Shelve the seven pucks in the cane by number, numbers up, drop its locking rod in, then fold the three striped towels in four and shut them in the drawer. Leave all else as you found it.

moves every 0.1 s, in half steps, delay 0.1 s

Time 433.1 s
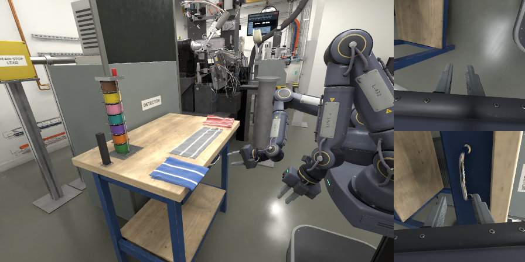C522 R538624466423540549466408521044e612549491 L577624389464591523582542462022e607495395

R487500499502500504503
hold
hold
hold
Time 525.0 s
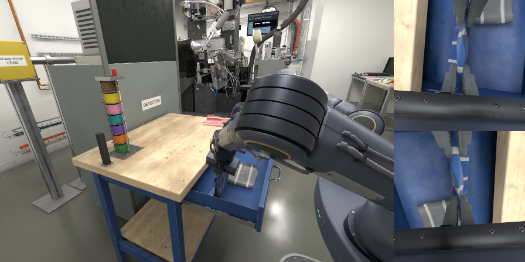C522 R530604423476597505413476543004e601525468 L521607406499588547587523457009e527516311

hold
hold
hold
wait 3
R510508495499500499500 L510506495
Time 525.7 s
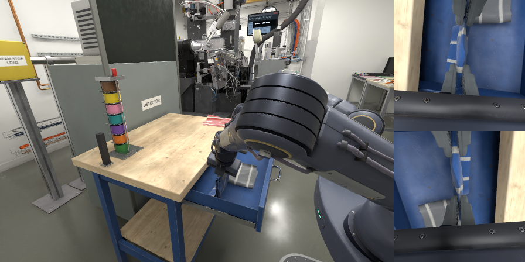C522 R530604423476597505413476543004e601524468 L521608405499588547587523457009e527515311

R519516491 L519514491497500500500
R524518489497500497500 L522516488496500499500
R522518491497500497500 L521516489
R522520491497500497500 L521518489497500497500
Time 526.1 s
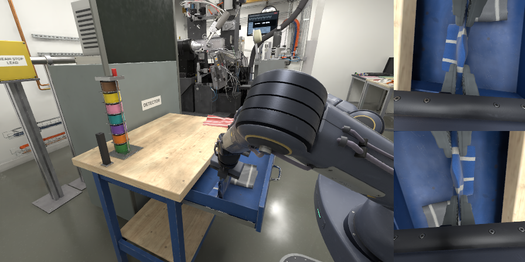C522 R534607421477597503412478543004e602525469 L525611404500589545587522457009e527514312

R522522491497500497500 L522520488e496508507
R522522491497500497500 L522520488497500497500e495508506
R519520491497500497500e500518508 L521520489497498497500e498506509
R521520489496498496500 L521520489494500497500e499504513
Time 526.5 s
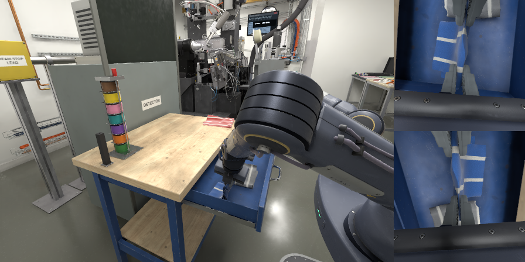C522 R538612419479598501412481544004e602528471 L529615402502590543588519456009e527515314

R521522489496498496500 L521520489e499504513
R519520491497500497500 L521520489497500497500e498502511
R519522491497500497500 L521520489497500497500e498504511
R521522492497500497500 L521518489497500497500
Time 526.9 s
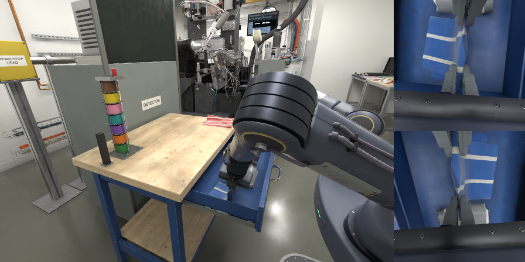C522 R542617417481598498412484544004e602531472 L533620399504591541588516456009e527516316

R522522491496500496500 L521520489496500499500
R521520489 L519520491496498499500
R518518492497500497500 L519518491497500497500
R513512495 L512510492497500497500
